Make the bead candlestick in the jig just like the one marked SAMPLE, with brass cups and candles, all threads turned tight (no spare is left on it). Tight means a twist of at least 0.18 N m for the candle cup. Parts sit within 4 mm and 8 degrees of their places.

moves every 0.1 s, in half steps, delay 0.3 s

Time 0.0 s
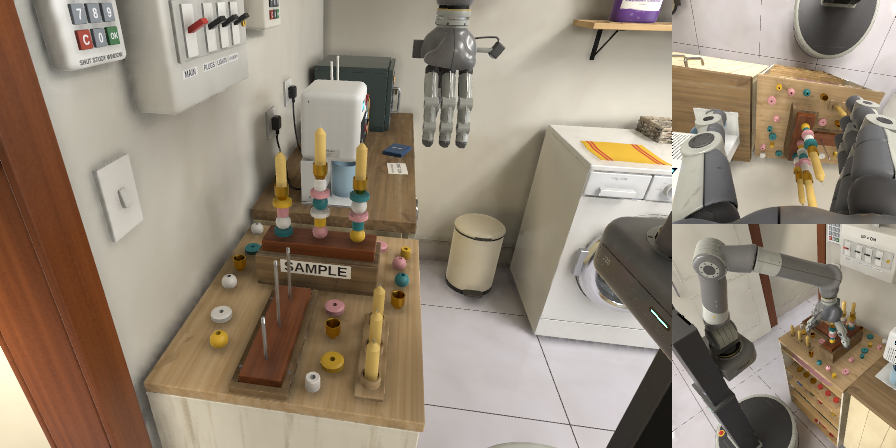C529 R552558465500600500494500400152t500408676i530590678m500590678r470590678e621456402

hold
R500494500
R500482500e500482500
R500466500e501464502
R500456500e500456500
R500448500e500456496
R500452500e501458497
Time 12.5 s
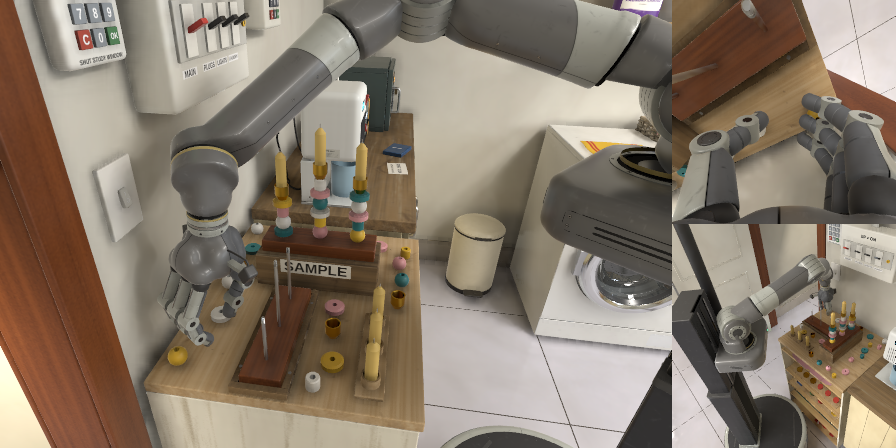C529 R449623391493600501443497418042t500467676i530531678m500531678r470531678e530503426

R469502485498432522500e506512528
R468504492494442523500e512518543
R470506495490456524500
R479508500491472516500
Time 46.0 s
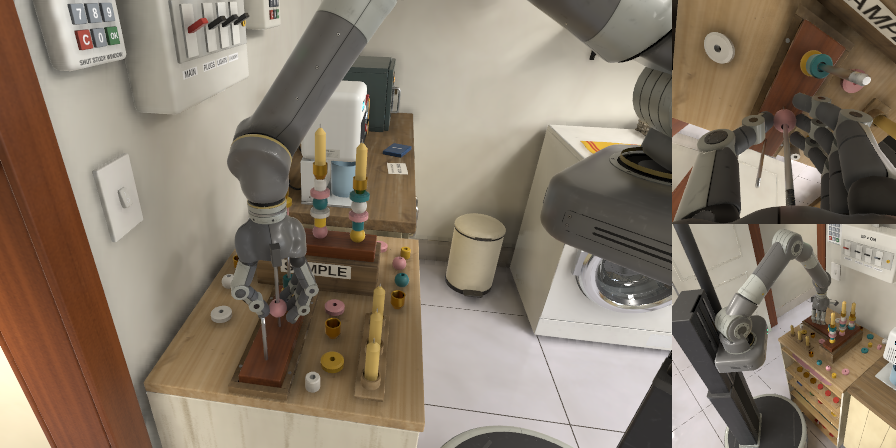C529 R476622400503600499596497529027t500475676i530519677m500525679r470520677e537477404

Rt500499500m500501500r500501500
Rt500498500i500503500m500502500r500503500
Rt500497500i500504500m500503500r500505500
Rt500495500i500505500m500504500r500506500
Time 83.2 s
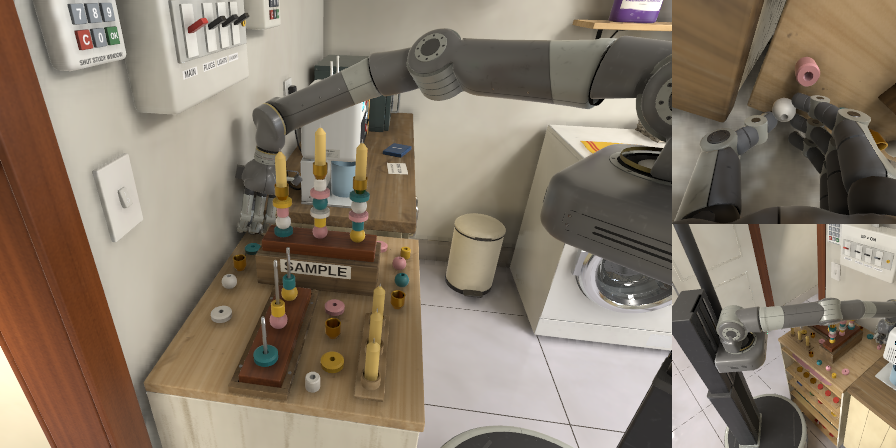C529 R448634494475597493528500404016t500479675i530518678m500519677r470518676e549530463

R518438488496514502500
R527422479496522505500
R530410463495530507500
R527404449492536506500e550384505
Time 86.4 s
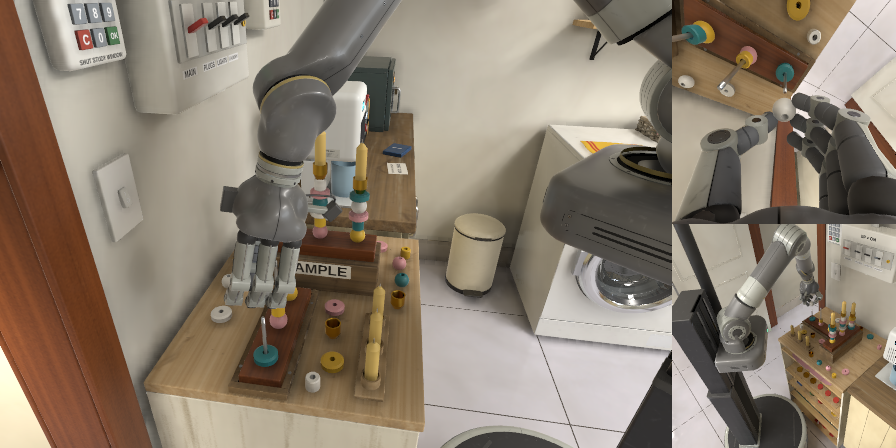C529 R471598380475597493528500404016t500479675i530518678m500518678r470516676e551464421

R500516500497498495500
R498524501496498493500
R498526501496498493500
R498524501497500495500
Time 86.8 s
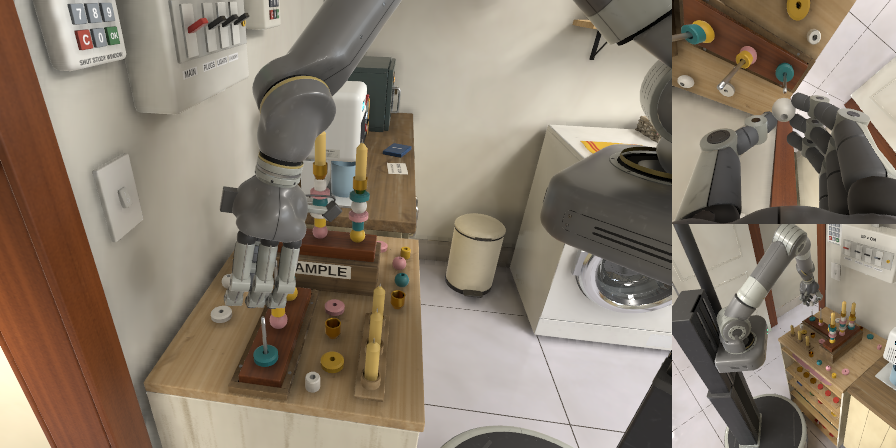C529 R471599379477597492529499404016t500478675i530518678m500518677r470516676e550466423

R500520500
R500518500
R501518502
R501524502
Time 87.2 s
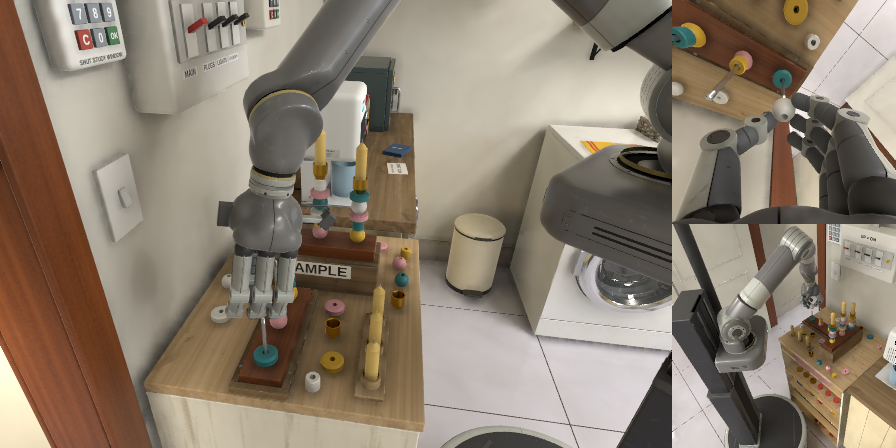C529 R471604379481598490529496404016t500478675i530518678m500518677r470516676e546471425

R500532500
R500548500
R502562499
R500556500
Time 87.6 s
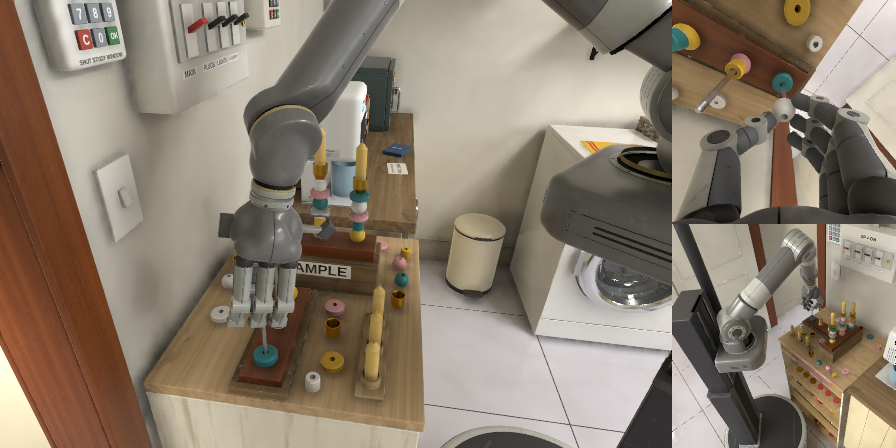C529 R471610380481598490529496405016t500478675i530518678m500518677r470516676e544474424

R500542500
R501524502
R500510500
hold
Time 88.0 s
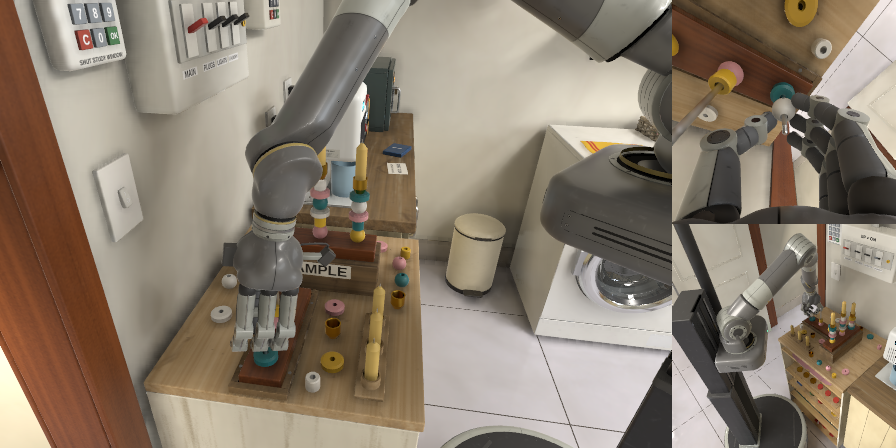C529 R471622379481598490529496405016t500478675i530518678m500518677r470516676e539481422

hold
hold
Rt500503499i500497499m500498499
Rt500501500i500499500m500499500
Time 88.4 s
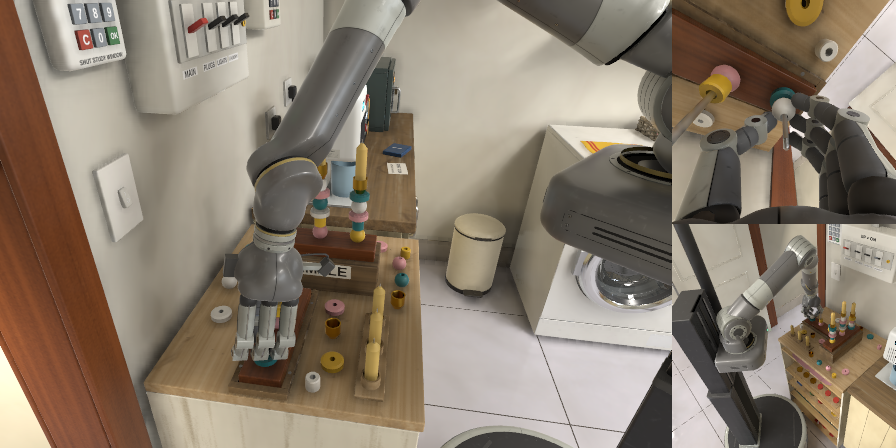C529 R471624379481598490529496405016t500478675i530518678m500518677r470516676e538482422

Rt500498500i500502500m500502500r500502500
Rt500497500i500503500m500503500r500503500
Rt500496500i500504500m500504500r500505500
Rt500493500i500508500m500507500r500508501
Rt500495500r500508501
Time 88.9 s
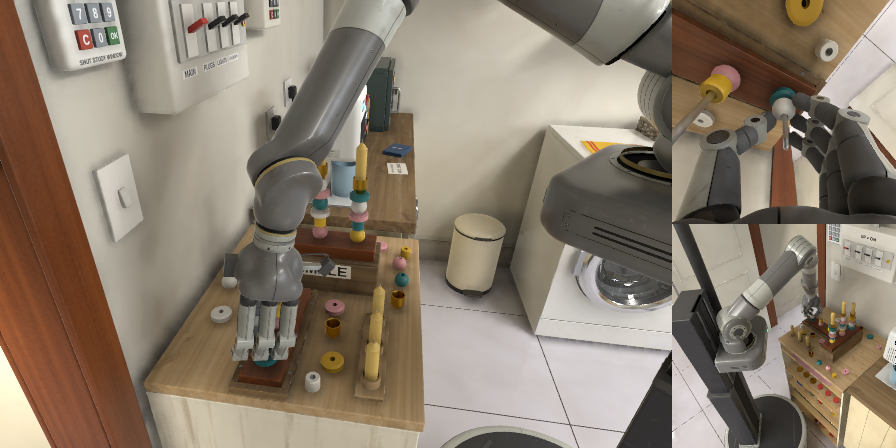C529 R471624379481598490529496405021t500476675i530520678m500520677r470518676e538481422

Ri500505500m500505500r500506501
Rr500504501
hold
R501492502
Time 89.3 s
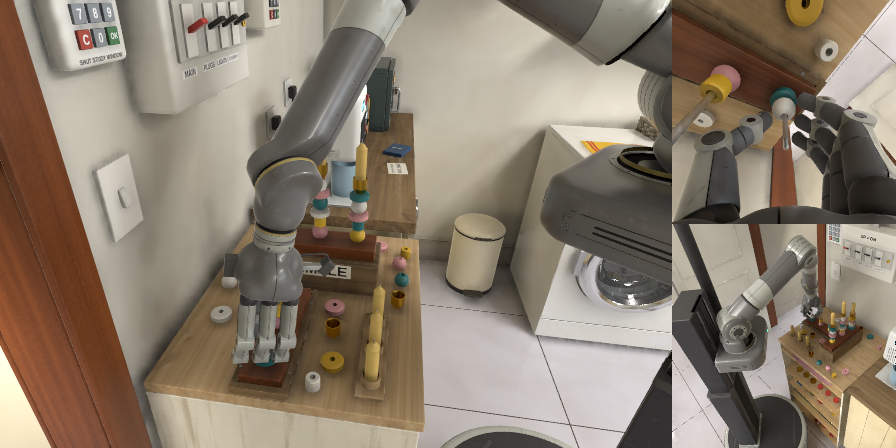C529 R471624379481598490529496405032t500471675i530527678m500526678r470526677e538481422

R501480502
R500460500
R500438500
R501428506
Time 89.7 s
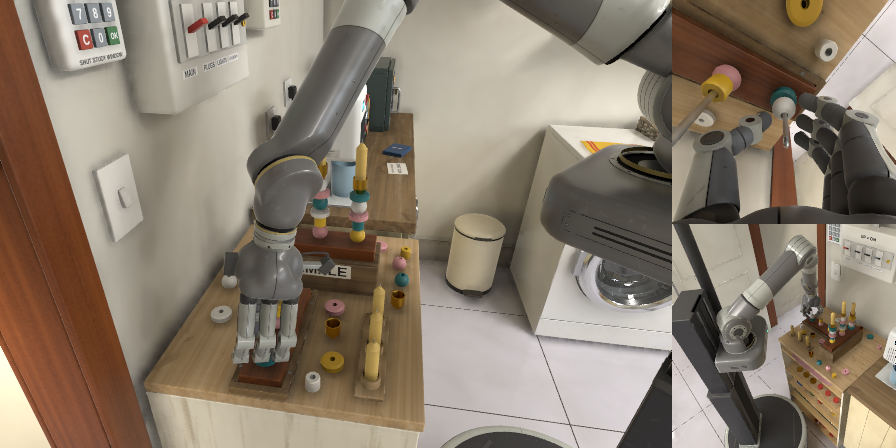C529 R471622380481598490529496404033t500471675i530528678m500527678r470527678e539480422

R500428516
R498426535502500495500
R497420558502500492500
R497416574502500492500
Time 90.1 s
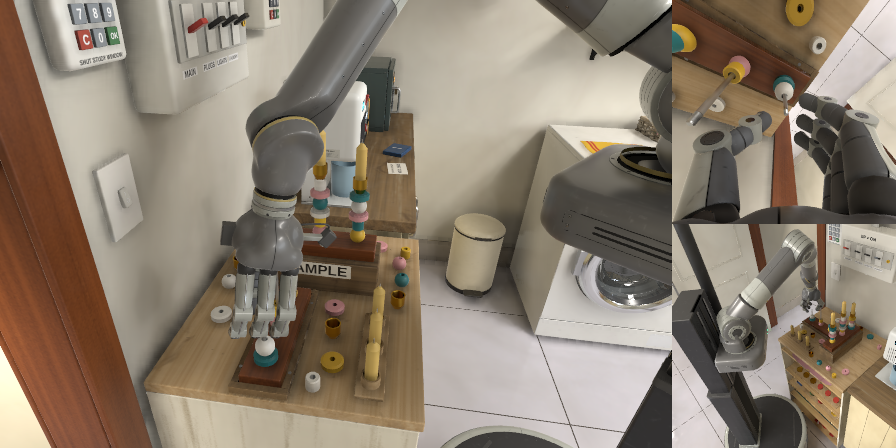C529 R471607381480598490529496405033t500471675i530528678m500527678r470527678e546472425

R499418582503500494500
R499422587503500494500
R498424590503502494500
R498428594503502494500
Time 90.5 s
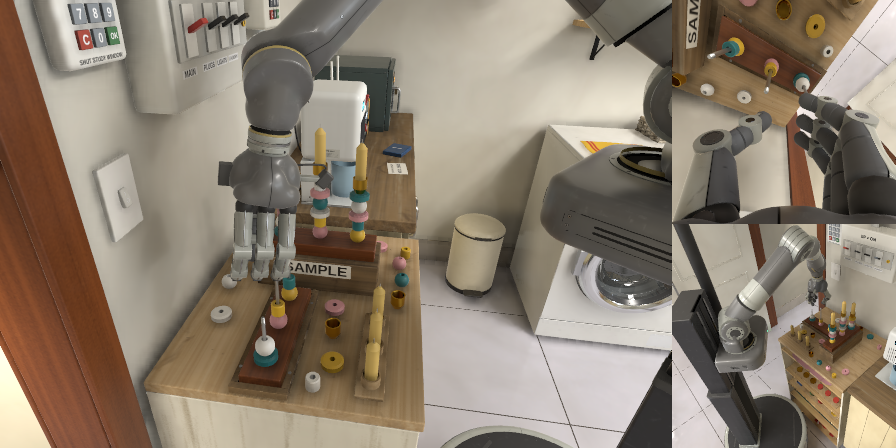C529 R471589397485599492529497404033t500471675i530528678m500527678r470527678e556464433

R499434596503500494500
R498440601
R497446604504500498500
R500454606504500498500
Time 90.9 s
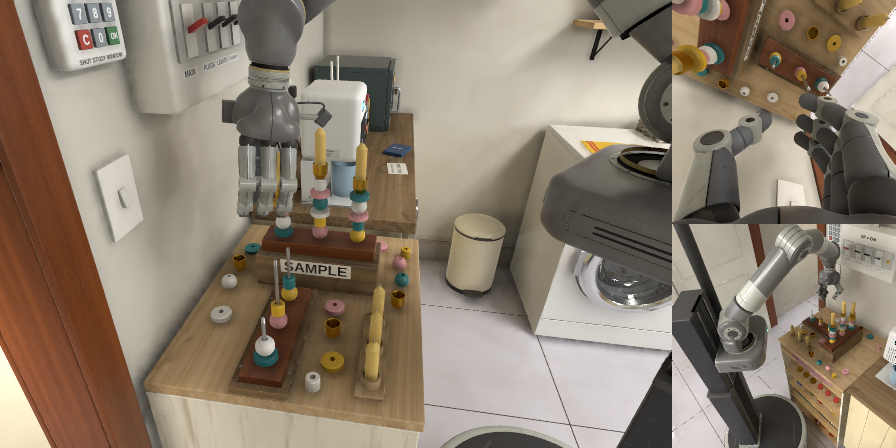C529 R471572417489599495529498404033t500471675i530528678m500527678r470527678e565460438

R502462610504498498500
R502476614504496498500
R503492616503494501500
R504512614504492503500
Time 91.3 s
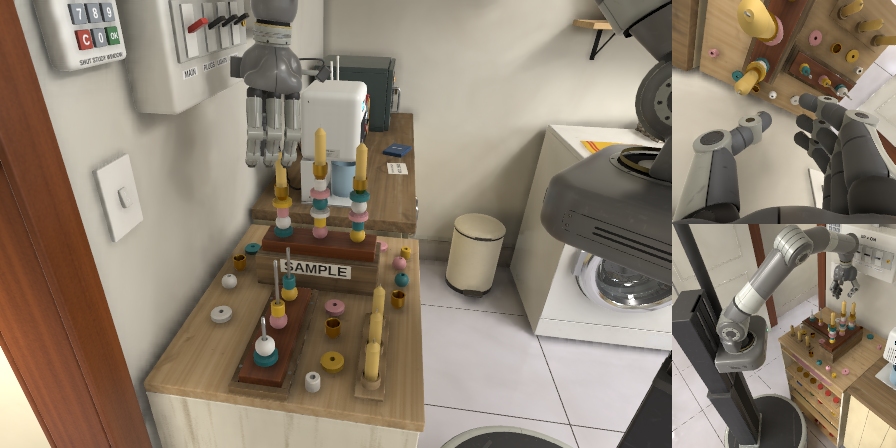C529 R471561444490599497530500405033t500471675i530528678m500527678r470527678e570459443

R505534606504490503500e502538546
R503556594504486503500e499546548
R502576583505484502500e494550544
R500590568506482503500
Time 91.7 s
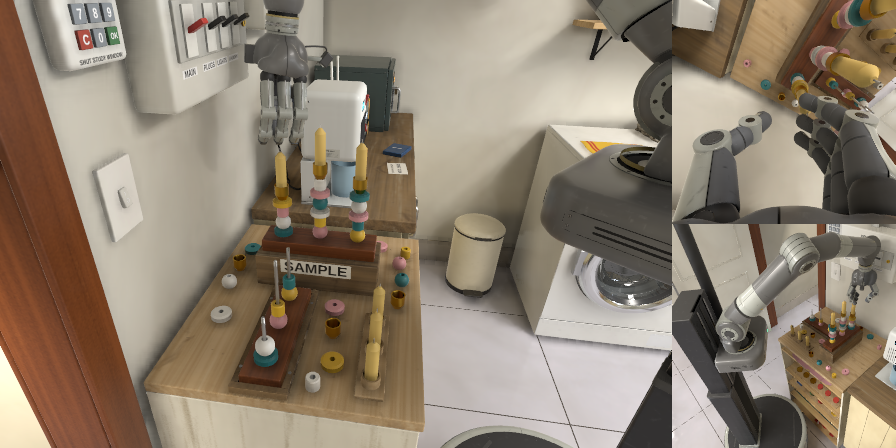C529 R472566469489599498537502407033t500471675i530528678m500527678r470527678e572465453

R499600557505480504500
R495606546504478503500
R490610540505478502500
R483610532507478501500
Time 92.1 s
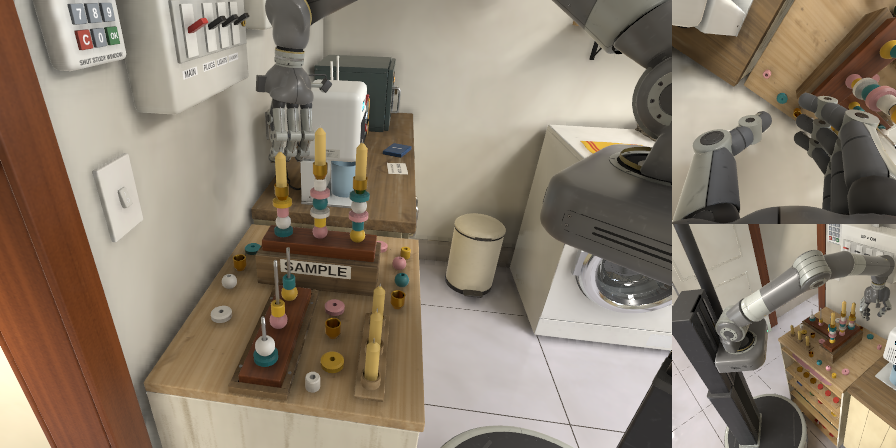C529 R472583482488599499549505413033t500471675i530528678m500527678r470527678e569478462

R479610529507476501500
R477608524504478500500
R476602519504480498500
R480580513504486500500
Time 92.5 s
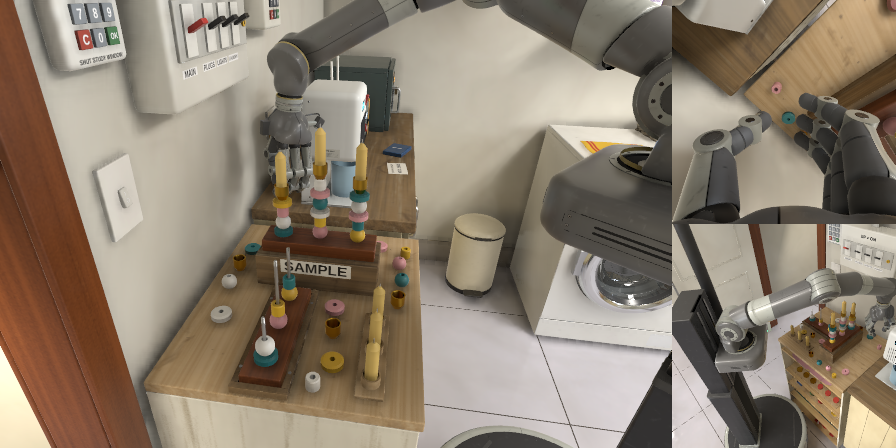C529 R468608490489599500564507423033t500471675i530528678m500527678r470527678e562496467

R487550505504492500500
R494524501
R498510501
R500504500501500502500
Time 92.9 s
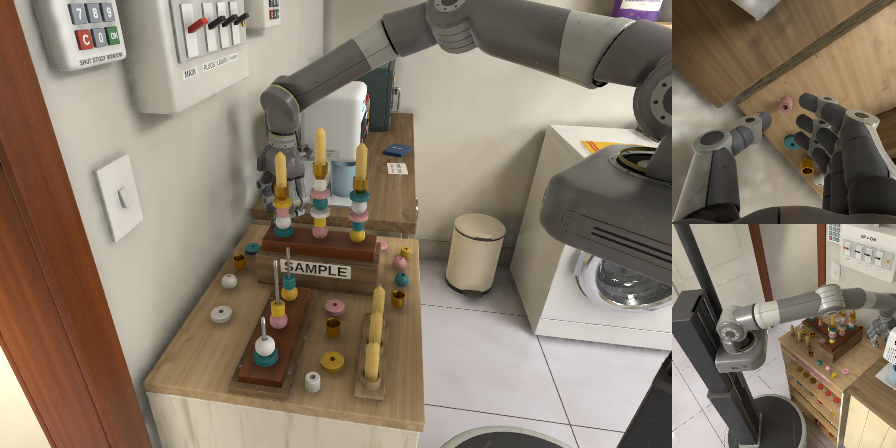C529 R464626494491600501572507431033t500471675i530528678m500527678r470527678e555512467

hold
hold
hold
hold
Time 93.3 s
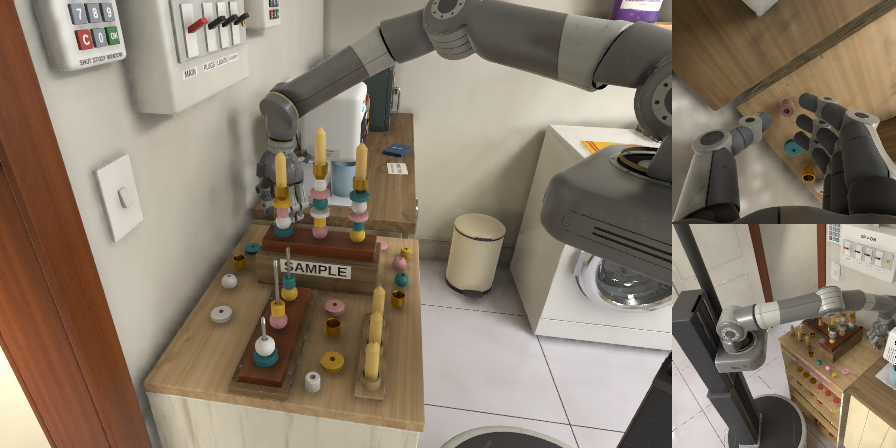C529 R464627494490599501572508431033t500471675i530528678m500527678r470527678e555513467

hold
R498508501500500496500
R498516501498500492500
R497526499498500488500e475548484
R498530501499500485500e475574486
R500532500
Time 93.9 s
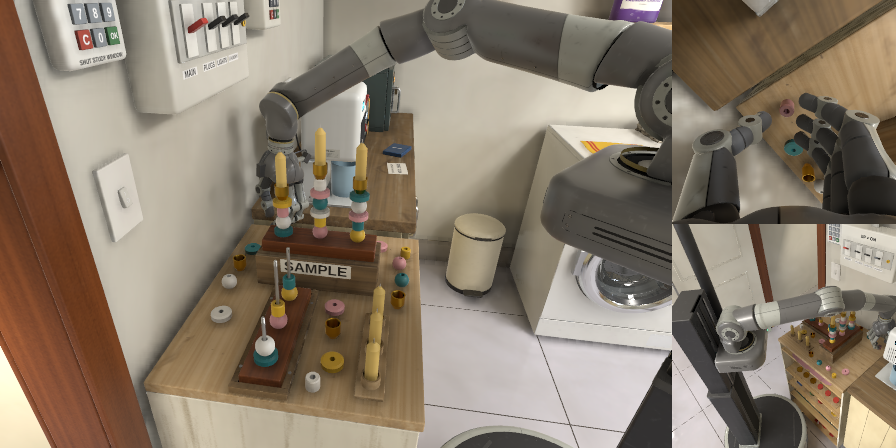C529 R464628494492600501572507431033t500471675i530528678m500527678r470527678e553516465

R501526502501500497500
R500514500e498518501
R499506498
hold
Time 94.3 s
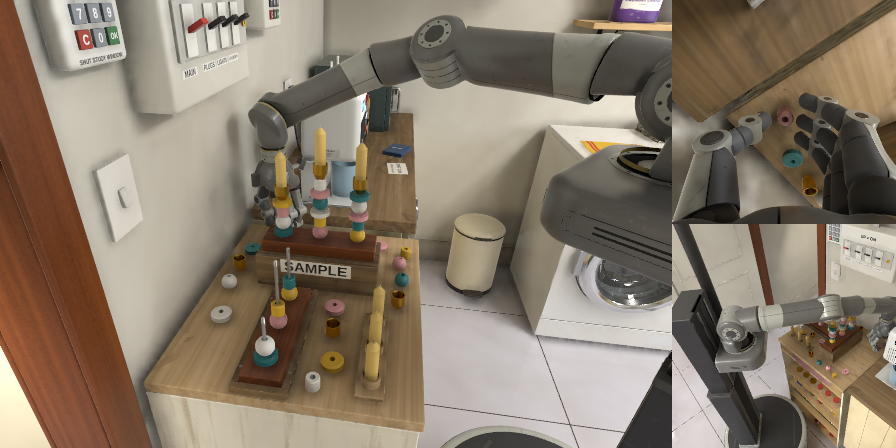C529 R464635494500600500573500431033t500471675i530528678m500527678r470527678e549527463

hold
hold
Rt500507500i500495500m500493500r500495500
Rt500509500m500491500
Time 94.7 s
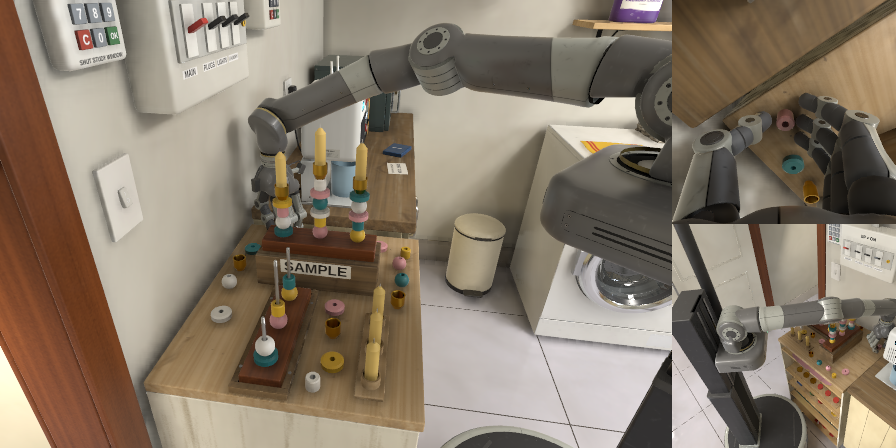C529 R464636494500600500573500431033t500471675i530528678m500527678r470527678e549528463

Rt500504500i500495500m500496500
Rt500504500i500495500m500496500r500495500
Rt500499500i500495500m500501500r500495500
Rt500501500i500499500r500501500
Rt500503499i500499499m500498499r500500499
